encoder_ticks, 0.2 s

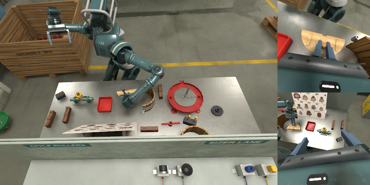R joints 99 32 -42 113 -81 89 14, 369 -30 445, 36 67 -65, 93 -33 17, 110. L joints 91 108 -108 109 127 -101 58, 175 402 88, -41 -66 -63, -85 53 0, 15. Torso joints 336. Base. Camera 500 998 1116, -33 -44 -84, -76 65 -5
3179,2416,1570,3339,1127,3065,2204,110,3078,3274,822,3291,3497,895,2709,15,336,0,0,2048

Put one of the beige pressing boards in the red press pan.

3178,2416,1570,3339,1127,3065,2204,110,3085,3302,863,3259,3535,883,2759,0,336,0,0,2048
